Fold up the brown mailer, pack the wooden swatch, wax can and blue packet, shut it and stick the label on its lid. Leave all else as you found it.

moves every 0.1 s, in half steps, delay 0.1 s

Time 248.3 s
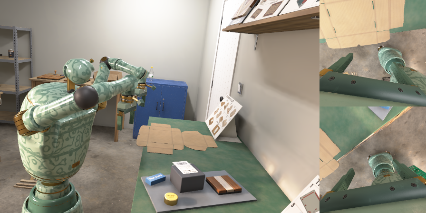C514 R465608551499600500463500407110e433560487 L475606640501600500464501407110e413544677

hold
B500502501
B499506504
R499500502 L499500502 B498512507
B498519511
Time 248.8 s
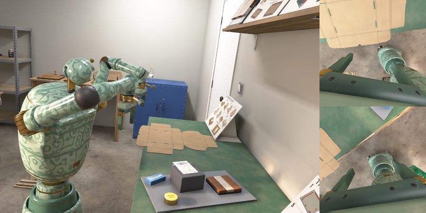C514 R466608554499600500464500407110e434560491 L475606643501600501465501406110e413544680

B497525514
B496530517
B496535520
B495540523
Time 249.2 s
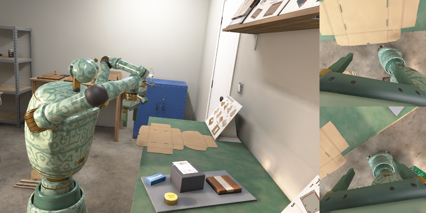C514 R470608572499600500469500405110e442560506 L474606661501600501470501405110e410544694

B494544526
B494547527
B494549528
B493551529
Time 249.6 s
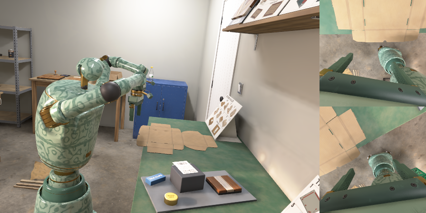C514 R474608600499600500476500403110e451560532 L472606689501600501478501403110e405544717

B493552530
B493552530
B493551530
B493550529
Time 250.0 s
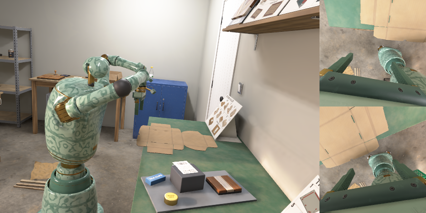C514 R476608632499600500485500401110e459560562 L466607720501600500486501401110e397544742

B493548528
B494546526
B494542524
B495537522
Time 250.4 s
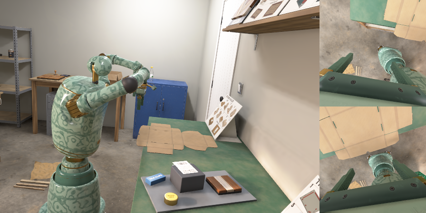C514 R475608660499600500493500400110e464560589 L458607748501600500494500400110e388544763

R499498498 B496532519
B497527516
B497522512
B498516509
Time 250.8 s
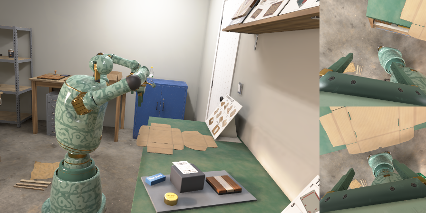C514 R474608677499600500498500400110e466560606 L452607764501600500499500400110e381544776

B499509505
hold
hold
hold
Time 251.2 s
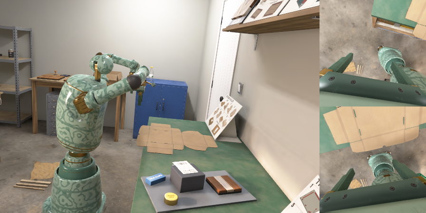C514 R473608680499600500499500400110e466560609 L451606766500600501500501400110e380544778

hold
hold
hold
hold
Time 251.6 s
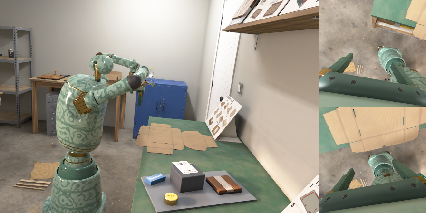C514 R473608680499600500499500400110e466560609 L451606766500600501500501400110e380544778

hold
R499500502
R499500504504500501500
R498500508506500502500e500500494
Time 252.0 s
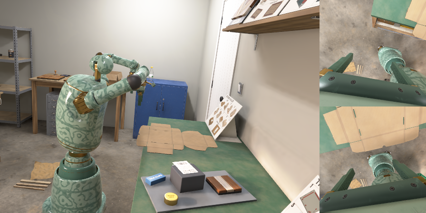C514 R473608680499600501499501400110e467561609 L451606766500600501500501400110e380544778

R497502512510500503500e499496498
R495502517512502503500e499498496
R496502522515502504500e500500492
R495502526519502507500e501500490
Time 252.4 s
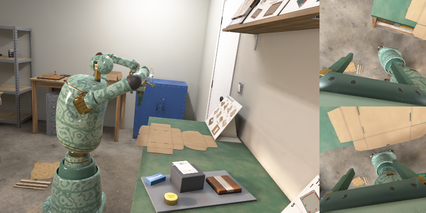C514 R473609684497600509498509400110e466560608 L451606766500600501500501400110e380545778

R493500531523504508500e501500490
R490498537526506509500e499498487
R491494539528508510500e500500485
R492488543532512513500e499498487
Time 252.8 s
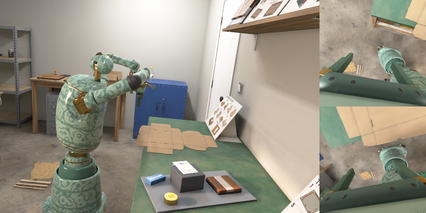C514 R471608692491596527493527404110e466560605 L451606766500600501500501400110e380545778

R490484549535516516500e500500484
R492476552538518519500e501502482
R493468554541522524500e501502482
R495458557544528529500e499500481
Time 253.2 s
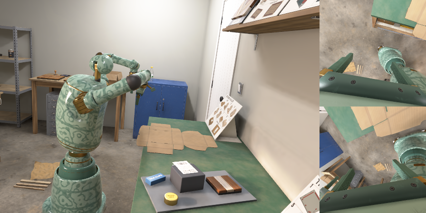C514 R470604703484583554475549417110e466560602 L451606766500600501500501400110e380544778

R495446557546534536500e498498483
R497434555548540544500e499500481
R500422552547544557500e497496482
R504416545544548566500e496494486
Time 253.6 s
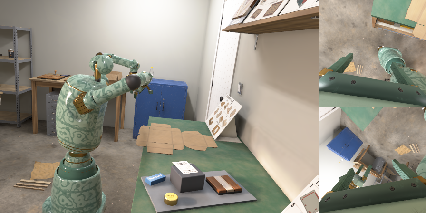C514 R469590715481554582437557448110e466559599 L451606766500600501500501400110e380545778

R508418538537550575500e497496489
R512424530533548582500e496494493
R518432524530548587500
R529442516524548592500
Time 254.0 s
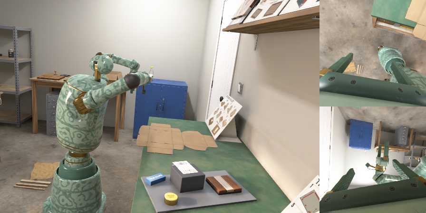C514 R472574722492523597402515489110e464557598 L451606766500600501500501400110e380544778

R535456508522548593500
R546472498520550593500
R555490488518554592500e496494499
R567504477516558592500e498498493
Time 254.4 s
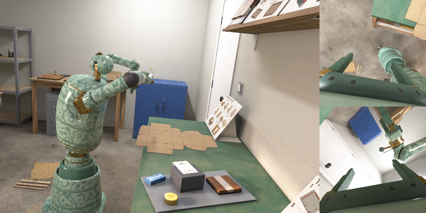C514 R482568722518512598417448521110e463555597 L451606766501600501500501400110e380544778

R577520461513560587500e499500489
R586534443512564582500e500502485
R590546423510568577500e501506480
R588558406506572574500e503510476
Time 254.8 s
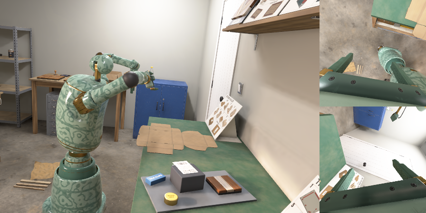C514 R500574711550525583479411540110e463556594 L451606766501600501500501400110e380544778

R582568392502572569500e504514472
R568576382498570566500e505518468
R549580377493564562500e505520468
R528580375490560559500e505522468
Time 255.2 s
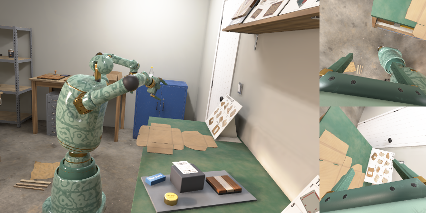C514 R515590687565555553543416534110e464560587 L451606766501600501500501400110e380545778

R509576378488556557500e504520472
R494570386485548554500e503520474
R481564395484540551500e503520476
R472554405485534548500e499518473
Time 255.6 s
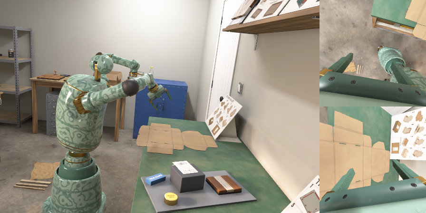C514 R514606662550583525582445518110e465565580 L451606766501600501500501400110e380544778

R465542416486530542500e500518477
R462534427485524537500e499514481
R464528436487518534500e498512483
R467520445487514532500e500514485
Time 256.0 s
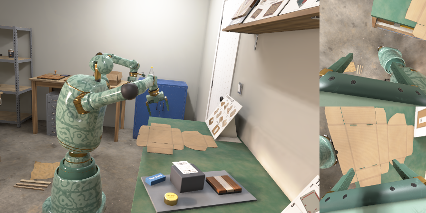C514 R507614646528596509596472506110e465568575 L451606766501600501500501400110e380545778

R471514455491512526500e500514485
R475512462492508523500e500510492
R479508469493506517500e500506494
R484506477494504513500e500506494
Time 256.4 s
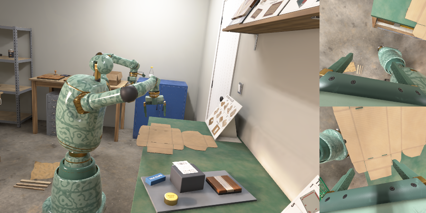C514 R501617638511599502599489501110e464571572 L451607766500600501500501400110e380545778

R490502485497502510500e499504496
R494500492
R497500497
hold
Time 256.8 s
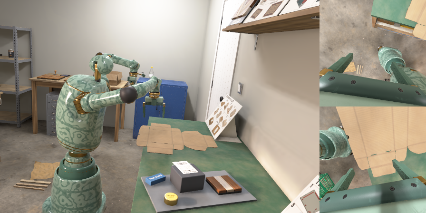C514 R500617636507600500600493500110e464571571 L451606766500600501500501400110e380545778

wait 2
L500500500
L502500499497500497500
L509502498491500493500
L516504496488502490500
